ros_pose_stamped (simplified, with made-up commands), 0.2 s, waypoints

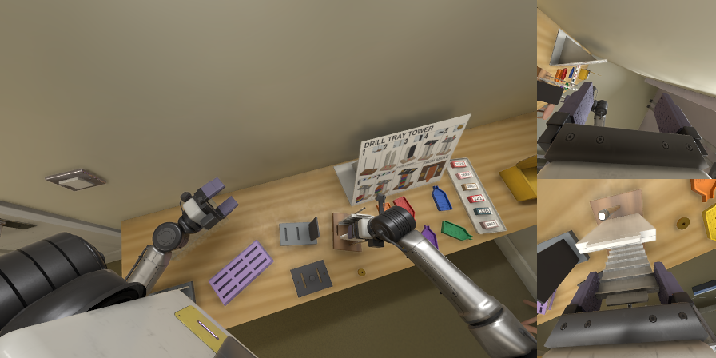R 467 -174 163, 0 0 -100, 48 -88 0, 77. L 293 235 317, 96 -26 4, 3 27 96, 94. Base. Camera 208 32 867, 32 22 -92, 56 -83 0
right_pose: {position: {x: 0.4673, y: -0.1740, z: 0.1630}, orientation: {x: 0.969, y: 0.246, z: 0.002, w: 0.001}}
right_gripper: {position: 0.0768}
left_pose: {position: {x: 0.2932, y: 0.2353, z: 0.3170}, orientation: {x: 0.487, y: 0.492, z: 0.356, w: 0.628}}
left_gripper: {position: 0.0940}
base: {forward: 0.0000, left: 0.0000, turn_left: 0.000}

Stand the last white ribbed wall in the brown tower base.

right_pose: {position: {x: 0.4673, y: -0.1740, z: 0.1540}, orientation: {x: 0.970, y: 0.244, z: 0.002, w: 0.001}}
right_gripper: {position: 0.0668}
left_pose: {position: {x: 0.2937, y: 0.2346, z: 0.3170}, orientation: {x: 0.490, y: 0.490, z: 0.355, w: 0.628}}
base: {forward: 0.0002, left: -0.0001, turn_left: 0.000}
